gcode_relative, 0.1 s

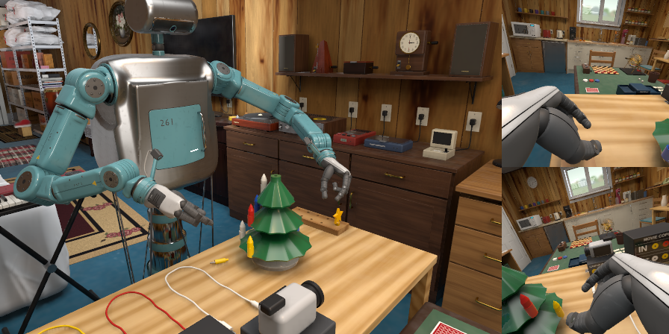R 478 -185 981, 30 76 -57, 93 -37 0, 25, tips 15 19 124, 15 75 126, 6 44 74. L 562 238 932, 17 -70 -70, -98 -21 -3, 12, tips 15 -27 124, 16 -66 125, 7 -43 74. Base. Camera 1116 -676 1345, -67 68 -29, 72 70 -2

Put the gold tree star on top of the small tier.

T1 G91 G1 X0.0 Y0.0 Z0.0 A0.0 B0.0 C0.0 S24.3
T2 G91 G1 X3.8 Y9.4 Z-4.4 A0.2 B0.1 C-1.7 S12.1
